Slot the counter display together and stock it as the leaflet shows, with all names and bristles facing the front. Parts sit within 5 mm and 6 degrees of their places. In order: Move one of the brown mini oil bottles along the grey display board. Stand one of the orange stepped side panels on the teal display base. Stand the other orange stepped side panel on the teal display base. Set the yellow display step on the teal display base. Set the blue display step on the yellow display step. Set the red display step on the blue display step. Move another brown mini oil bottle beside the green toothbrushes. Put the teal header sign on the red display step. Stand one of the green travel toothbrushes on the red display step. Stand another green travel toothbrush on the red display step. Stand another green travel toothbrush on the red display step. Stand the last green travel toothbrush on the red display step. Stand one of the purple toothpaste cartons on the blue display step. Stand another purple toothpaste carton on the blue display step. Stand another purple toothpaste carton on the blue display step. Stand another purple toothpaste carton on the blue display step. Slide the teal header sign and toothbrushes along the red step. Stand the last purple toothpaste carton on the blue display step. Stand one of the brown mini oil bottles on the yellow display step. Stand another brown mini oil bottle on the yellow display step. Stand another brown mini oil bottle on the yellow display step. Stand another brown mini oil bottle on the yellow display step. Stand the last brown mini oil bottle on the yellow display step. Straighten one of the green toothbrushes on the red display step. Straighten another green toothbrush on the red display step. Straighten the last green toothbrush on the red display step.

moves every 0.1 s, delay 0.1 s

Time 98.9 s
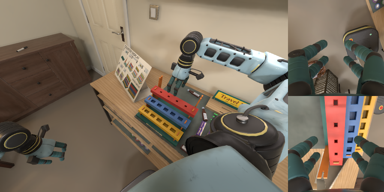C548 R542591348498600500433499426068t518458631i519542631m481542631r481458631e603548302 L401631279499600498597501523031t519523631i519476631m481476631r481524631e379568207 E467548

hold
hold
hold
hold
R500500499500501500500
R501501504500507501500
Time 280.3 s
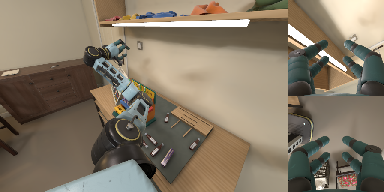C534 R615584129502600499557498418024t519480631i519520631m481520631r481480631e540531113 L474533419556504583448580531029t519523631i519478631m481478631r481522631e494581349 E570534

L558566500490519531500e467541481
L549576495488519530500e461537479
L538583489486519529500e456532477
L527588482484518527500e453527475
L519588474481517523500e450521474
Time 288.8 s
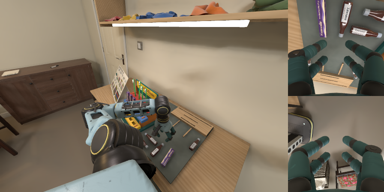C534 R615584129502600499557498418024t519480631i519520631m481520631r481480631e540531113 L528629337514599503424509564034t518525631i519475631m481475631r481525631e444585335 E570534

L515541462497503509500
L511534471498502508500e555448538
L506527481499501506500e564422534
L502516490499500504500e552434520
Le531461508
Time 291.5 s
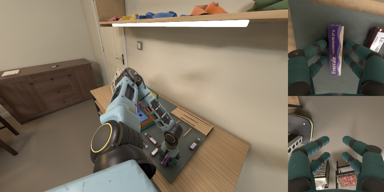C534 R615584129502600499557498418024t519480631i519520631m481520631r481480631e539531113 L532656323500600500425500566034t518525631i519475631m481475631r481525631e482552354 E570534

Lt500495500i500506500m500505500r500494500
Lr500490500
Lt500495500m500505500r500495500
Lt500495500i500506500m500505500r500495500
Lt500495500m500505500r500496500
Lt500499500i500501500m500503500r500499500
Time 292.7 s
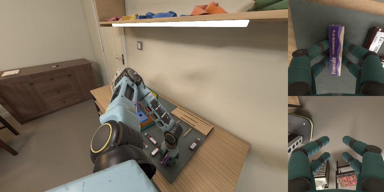C534 R615584129502600499557498418024t519480631i519520631m481520631r481480631e539531113 L532654323500600500425500566017t518517630i519483631m481483630r481516630e479553354 E570534

L497483504495488504500
L495487505493483505500
L495490507491481505500
L495491507490480505500
L493492508490480505500
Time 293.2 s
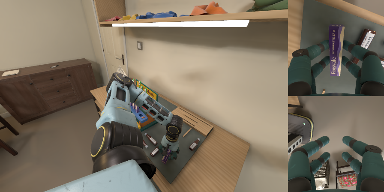C534 R615584129502600499557498418024t519480631i519520631m481520631r481480631e539531113 L532648325496600492415501552017t518516630i519483631m481483630r481516630e470558353 E570534

L492491509490480505500
L491491510489479504500
L490491510489479504500
L490492511489479503500
L490491512490480502500
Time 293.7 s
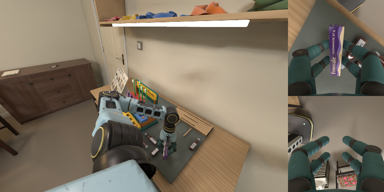C534 R615584129502600499557498418024t519480631i519520631m481520631r481480631e539531113 L529644328495596474403501524017t518516630i519483631m481483630r481516630e457576346 E570534

L490491512489480501500
L489491512489480501500
L488491512489479500500e483513483
L488490512489479499500
L488490513489479499500
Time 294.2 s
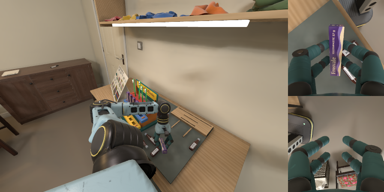C534 R615584129502600499557498418024t519480631i519520631m481520631r481480631e540531113 L525640333504591458400501493017t518516630i519483631m481483630r481516630e449585339 E570534

L488490513489480498500
L488490513490480497500
L487490513490480496500
L487490513490480496500
L487490513490480495500
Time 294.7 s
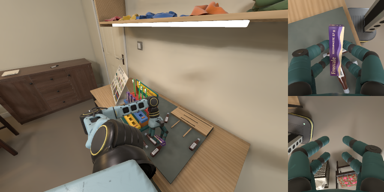C534 R615584129502600499557498418024t519480631i519520631m481520631r481480631e540531113 L521635338522582447407501463017t518516630i519483631m481483630r481516630e442590330 E570534

L487490513491480495500
L487490513491480494500
L487490513491480493500
L487490513491479493500
L487489513492479492500
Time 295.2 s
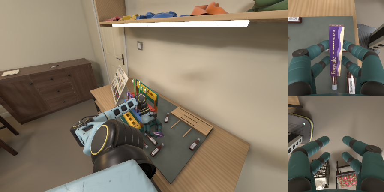C534 R615584129502600499557498418024t519480631i519520631m481520631r481480631e540532113 L516630344545572446423500436017t518516630i519483631m481483630r481516630e437595321 E570534

L487490513493479492500
L487490513493480491500e492507475
L487490512494480491500
L488490513494480490500
L488490512495479490500
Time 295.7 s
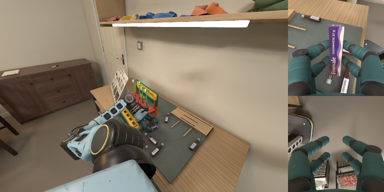C534 R615584129502600499557498418024t519480631i519520631m481520631r481480631e540532113 L511626350568559457446500416017t518516630i519483631m481483630r481516630e433599310 E570534

L489490513495479489500
L489490513496479489500
L489491513497480489500
L489491513498480489500
L489491514498480489500
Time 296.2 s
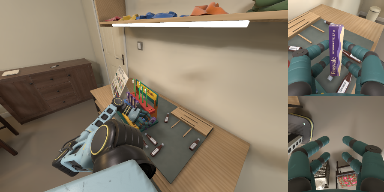C534 R615584129502600499557498418024t519480631i519520631m481520631r481480631e540532113 L507621356587544477475500403017t518516630i519483631m481483630r481516630e433604298 E570534

L489492514499479489500
L490492515500479489500
L490492515501479489500
L490493516501480488500
L490494518502479488500
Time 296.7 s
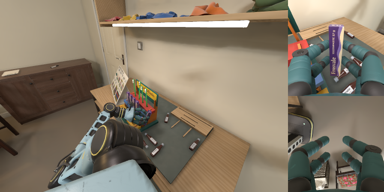C534 R615584129502600499557498418024t519480631i519520631m481520631r481480631e540532113 L503617363596529505506500400017t518516630i519483631m481483630r481516630e436609286 E570534

L489495520502479489500
L489495522503479489500
L488497524504479490500
L488499526504480490500
L487501528504481491500
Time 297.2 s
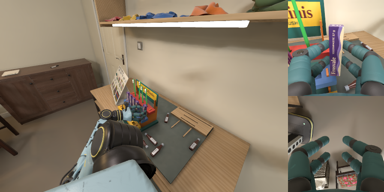C534 R615584129502600499557498418024t519480631i519520631m481520631r481480631e540532114 L499614373593512535536500407017t518516630i519483631m481483630r481516630e444614278 E570534

L488504525504484492500
L489505521504488494500
L493505513502493497500
hold
hold
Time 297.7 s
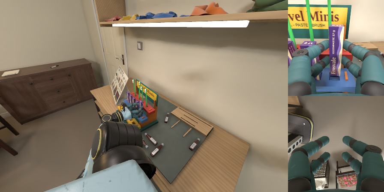C534 R615584129502600499557498418024t519480631i519520631m481520631r481480631e540532113 L494615383584500555555500416017t518516630i519483631m481483630r481516630e451619277 E570534

L499500501500499500500
hold
Li500536477m500536478
L500501500
L500504500
L501507499499501499500
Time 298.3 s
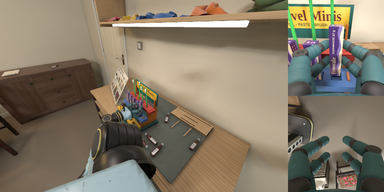C534 R615584129502600499557498418024t519480631i519520631m481520631r481480631e540532114 L494615384583500556556500417017t518516630i519483631m481483630r481516630e451619277 E570534

L500509500
L500509500
L500510500
L500511500
L499513500
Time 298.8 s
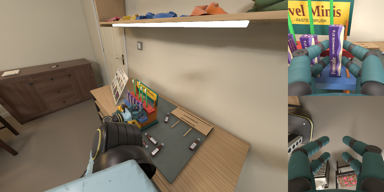C534 R615584129502600499557498418024t519480631i519520631m481520631r481480631e540532114 L494619383583500555555498417017t518516630i519483630m481483630r481516630e453620277 E570534

L499513501
L499510501
hold
hold
hold
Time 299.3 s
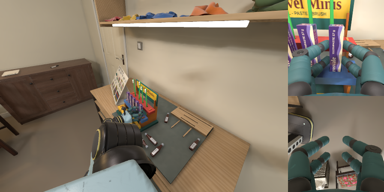C534 R615584129502600499557498418024t519480631i519520631m481520631r481480631e540532114 L494623384583500555555499417017t518516630i519483631m481483630r481516630e454621277 E570534

Lt500488495i500520491m500520491r500481491
Lt500501500i500501500m500501500r500501500
Lt500502500i500498500m500498500r500502500
Lt500503500i500497500m500497500r500503500
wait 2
L494500496e494497497
L483500489e492495491
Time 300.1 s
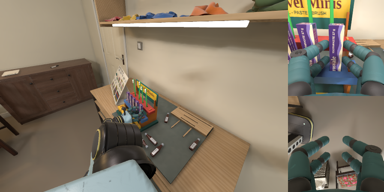C534 R615584129502600499557498418024t519480631i519520631m481520631r481480631e540532114 L494623384583500555555498417024t518520630i519480631m481479631r481520630e454621277 E570534

L476501481500504501500t500501500i500498500m500499500r500502500
L475503476500510501500
L483505472500516501500t500502500
L493508469499521501500t500501501r500502501
L503510465499523502500t500501501i500499500m500499500
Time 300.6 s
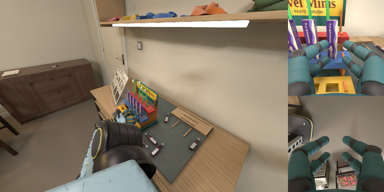C534 R615584129502600499557498418024t519480631i519520631m481520631r481480631e540532114 L486624376588501548548499412027t518521630i519478631m481479631r481521630e449617275 E570534

L510511460498524503500
L514511456499524503500
L517512454499525504500
L519512454499525506500
L520513455499524507500
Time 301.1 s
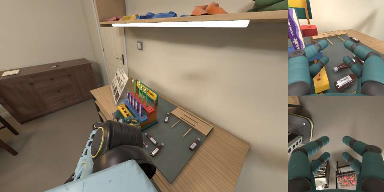C534 R615584129502600499557498418024t519480631i519520631m481520631r481480631e540531114 L490629357599505516516499401029t518522631i519477631m481478631r481523631e445614274 E570534

L520512458499523508500
L520511461500523509500
L519510466501523510500
L517510471502522512500
L514508478503521513500
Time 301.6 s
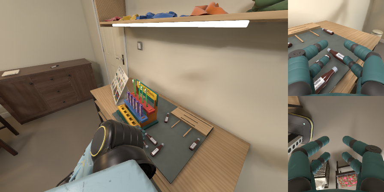C534 R615584129502600499557498418024t519480631i519520631m481520631r481480631e540532114 L498634339597517483483499402029t518522631i519477631m481478631r481523631e441612273 E570534

L512507484504521513500
L509506490505520514500
L507505496506518515500
L504504501508516515500
L502504506509515516500
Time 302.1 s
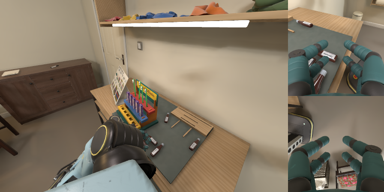C534 R615584129502600499557498418024t519480631i519520631m481520631r481480631e540531114 L503637331582537457455498411029t518522631i519477631m481478631r481523631e437610281 E570534

L499503510511514516500
L498503514511513516500
L496502516512512516500
L495502518513511516500
L494502519515510516500
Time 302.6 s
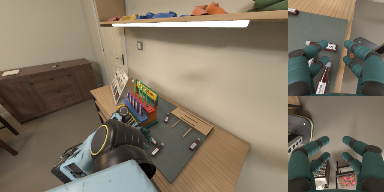C534 R615584129502600499557498418024t519480631i519520631m481520631r481480631e540532114 L502639335561562450437499422029t518522631i519477631m481478631r481523631e434606295 E570534

L494503519516509516500
L493503518516507516500
L493504517516506516500
L494504516517506516500
L495505514517505516500
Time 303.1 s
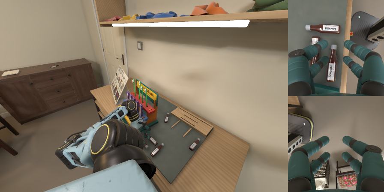C534 R615584129502600499557498418024t519480631i519520631m481520631r481480631e540531113 L499641343537584460428499431029t518522631i519477631m481478631r481523631e432600305 E570534

L495505511518504516500
L496506509518503515500
L497507506518503515500
L498507503517502514500
L499507502515502512500e501499504
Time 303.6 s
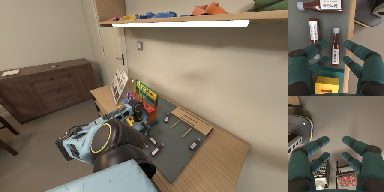C534 R615584129502600499557498418024t519480631i519520631m481520631r481480631e540531113 L497644348513598483424499435029t518522631i519477631m481478631r481523631e430596310 E570534

L500505501512501510500e503504501
L500503500508501507500e504506500
hold
hold
hold
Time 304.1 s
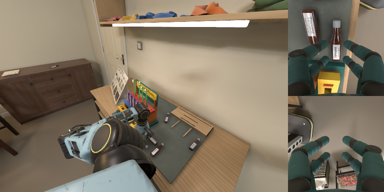C534 R615584129502600499557498418024t519480631i519520631m481520631r481480631e540531113 L497646349499600500422499437029t518522631i519477631m481478631r481523631e431596311 E570534

hold
L499509500500500499500t500504500i500496500m500496500r500504500
L499517500
L499521499
L499519499
L499517500
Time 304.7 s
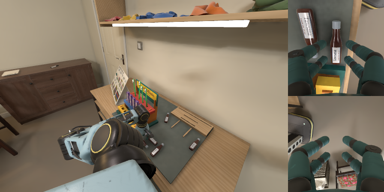C534 R615584129502600499557498418024t519480631i519520631m481520631r481480631e540531113 L496651349500600500422500437036t518526631i519474631m481474631r481526631e431597310 E570534

L499514500
L500509500500500499500
hold
hold
hold
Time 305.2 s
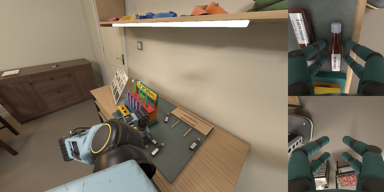C534 R615584129502600499557498418024t519480631i519520631m481520631r481480631e540531113 L497656349500600500422500437037t518526631i519474631m481474631r481527631e431598309 E570534

Lt500495500i500505500m500504500r500494500
hold
Lt500495500m500504500
Lt500495500i500505500m500504500r500494500
Lt500495500i500505500m500504500
Lm500504500
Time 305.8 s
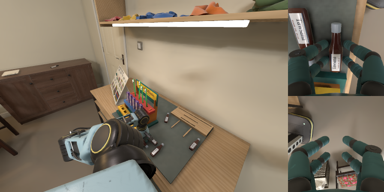C534 R615584129502600499557498418024t519480631i519520631m481520631r481480631e540531114 L496656349500600500422500437024t518520631i519479631m481478631r481521632e431597309 E570534

Lt500498499i500503499m500503499r500495498
Lt500493497i500511496m500513496r500485495
Lt500489495i500518493m500519493r500479491
L499494500t500492497i500513495m500515495r500484494
L499487500i500513495m500516494r500483493
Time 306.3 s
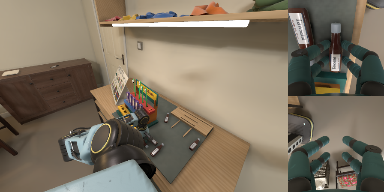C534 R615584129502600499557498418024t519480631i519520631m481520631r481480631e540531113 L497656349500600500422500437017t518516630i519483630m481480631r481519631e431597309 E570534

L499483500t500492498i500514495m500517494
L500484500t500492497r500483493
L500489500
hold
hold
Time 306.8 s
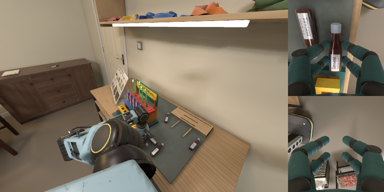C534 R615584129502600499557498418024t519480631i519520631m481520631r481480631e540531114 L496650349500600500422500437017t518516630i519483630m481480631r481518631e431597309 E570534

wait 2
R499502500 L499499500
R499507500e500507500 Le499505501
R499513500e500514500 Le499511502
R500517500e500519500 Le499517503
R500519500e500520500 Le500519504
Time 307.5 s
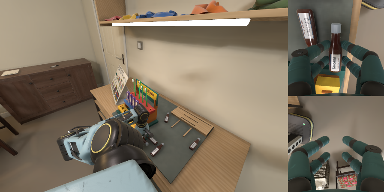C534 R615584129502600499557498418024t519480631i519520631m481520631r481480631e540532113 L496648349501600500422500437017t518516630i519483630m481480631r481518631e431596309 E570534

R499519500e500520500 Le500519504
R499517500e500518500 L500500501t500491497i500516493m500520492r500481492e501517504
R499513500e500514500 Lt500493498i500514495m500517494r500483494e501513503
R499508500e500509500
Li500513495
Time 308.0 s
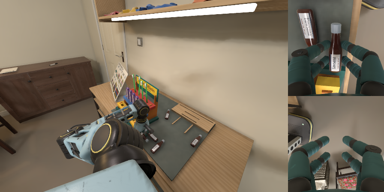C534 R615584129502600499557498418024t519480631i519520631m481520631r481480631e540531113 L496640349501600500422500437016t518516630i519483630m481480631r481518631e431596311 E570534

hold
Lm500516494r500484494
L499501500t500493498i500512495
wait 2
L499499500500496500500
L498497501500492499500
L498495502499486499500
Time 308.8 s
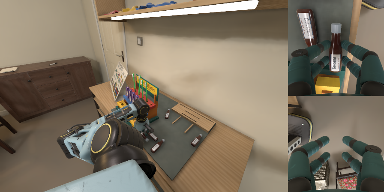C534 R615584129502600499557498418024t519480631i519520631m481520631r481480631e540531113 L496639349500600500423500436017t518516630i519483630m481480631r481519631e431596311 E570534

L497493503499482498500
L496492503498478498500
L495491502498477497500
L495491501497477496500
L495491500497477495500t500492497i500514495m500518493r500482493
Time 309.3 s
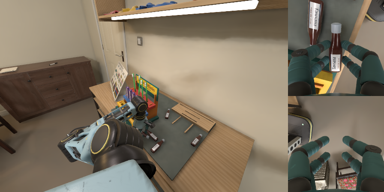C534 R615584129502600499557498418024t519480631i519520631m481520631r481480631e540531113 L495635350504600498446501416017t518516630i519483630m481480631r481519631e433600308 E570534

L495491500497478494500t500494498i500511496m500515495r500485495
L494491501498478493500t500493497i500513495m500517493r500483493e499504486
L493490501498478492500t500494498i500511496m500515494r500485494e493497486
L492490502498479491500t500493498i500512496m500516494r500484494e493497484
L491490503498480490500r500483494e497502481
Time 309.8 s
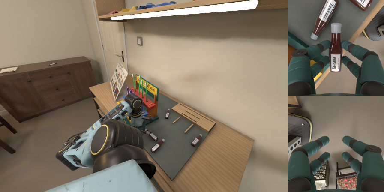C534 R615584129502600499557498418024t519480631i519520631m481520631r481480631e540531113 L493632350514599497474501404017t518516630i519483630m481480630r481519631e432602303 E570534

L490489505499480489500t500492497i500513495m500517493r500482493
L489489507499480487500t500493497m500516494r500483493
L487489509500481486500m500517494
L485489512501483485500t500491497i500515494m500519493r500481492
L483488515502483484500t500489496i500518492m500522491r500477490
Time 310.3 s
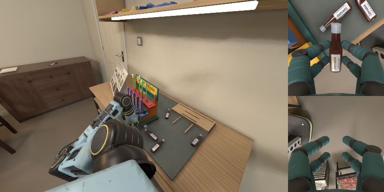C534 R615584129502600499557498418024t519480631i519520631m481520631r481480631e540531113 L489627353533594503507501400017t518516630i519483630m481480630r481519631e433606292 E570534

L482488519503484484500t500487495i500522490m500525489r500474488
L480488523504485483500i500521490
L479489527505486482500i500521491
L477489530506487481500t500488495i500520491
L476490534507488481500m500524489r500475488
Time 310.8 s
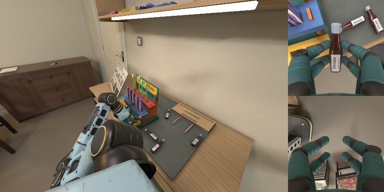C534 R615584129502600499557498418024t519480631i519520631m481520631r481480631e540531114 L482622362552584515527500404016t518516630i519484630m481480630r481519631e437609287 E570534

L475490537508489481500
L474491540509490481500
L474491543510491481500
L474492545511492481500i500521490m500525488r500474488
L475493547511492481500
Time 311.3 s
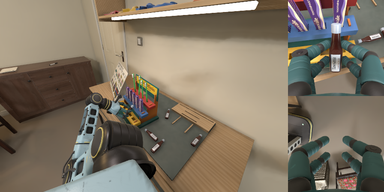C534 R615584129502600499557498418024t519480631i519520631m481520631r481480631e540531114 L472617378571563533542500409016t519516630i519484630m481480630r481518631e441613291 E570534

L476496547511493481500
L477497548512494481500
L479500546512495481500
L480502545512495481500
L483506541512496481500
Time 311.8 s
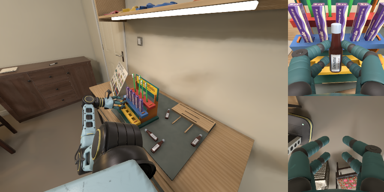C534 R615584129502600499557498418024t519480631i519520631m481520631r481480631e540531113 L462614399582533547550500413016t519516630i519484630m481480630r481518631e446613304 E570534

L485509536512496482500
R500500500 L488511529510497485500
L491510521508498489500
L495507513505499494500
L498504506503499497500
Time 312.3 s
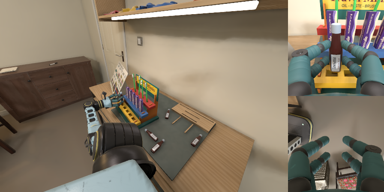C534 R615584129502600499557498418024t519480631i519520631m481520631r481480631e540531113 L456617414585501553553500415016t519516630i519484630m481480630r481518631e449607321 E570534

Li500520491m500525489
Lt500493498i500514495m500518493r500481493
hold
hold
L500502500499500500500i501513495
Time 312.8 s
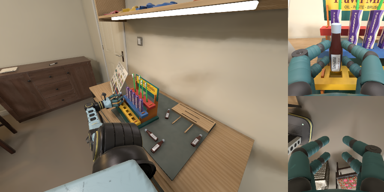C534 R615584129502600499557498418024t519480631i519520631m481520631r481480631e540531113 L456618415584499554554500416016t519516630i519484630m481480630r481519631e450606322 E570534

L500505500498501500500
L500508499m501517494r501482493
L500509499
L500509499t500493498i501512496m501516494
L500510500
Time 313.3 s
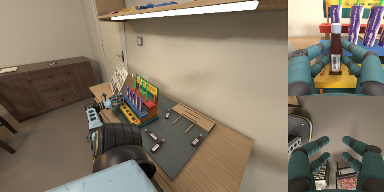C534 R615584129502600499557498418024t519480631i519520631m481520631r481480631e540531113 L456620415585500553553499415016t519516630i519484630m481480630r481519631e449606322 E570534

L500511500
L500512500i501511496m501516494r501483493
L499510499t500494498i501511496
hold
hold
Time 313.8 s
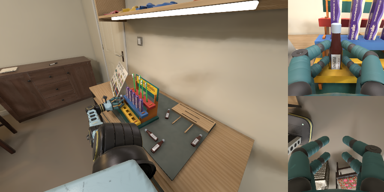C534 R615584129502600499557498418024t519480631i519520631m481520631r481480631e540531113 L456625415585500553553499415017t519516630i519483630m481480630r481519631e449604324 E570534

L500501500i501511496m501516494r501483494
Lt500492497i501514494m501518492r501481492
Lm501518493r501481493
Lt500496499i500506498m500508497r500491497
Lt500501500i500499500m500499500r500501500
Lt500503500i500497500m500497500r500503500
Lt500505500i500496500m500496500r500505500
hold
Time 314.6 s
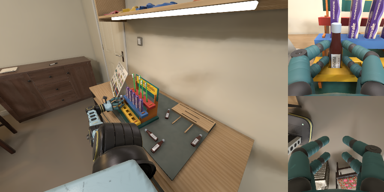C534 R615584129502600499557498418024t519480631i519520631m481520631r481480631e540531113 L456626415585500553553499415021t519518630i519481630m481478630r481521631e449604325 E570534

Lm500499500r500502500
L500499500500501500500
L499499499
L492499495
L481500488t500501500i500499500m500501500
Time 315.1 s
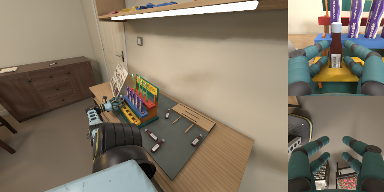C534 R615584129502600499557498418024t519480631i519520631m481520631r481480631e540531113 L456626415585500552552499415027t519522631i519479630m481476630r481524631e449603325 E570534

L477499482497500504500t500502501i500498501
L480498478494500509500m500500501
L489495479491500514500i500498501
L499492482490500517500
L506490485489500518500
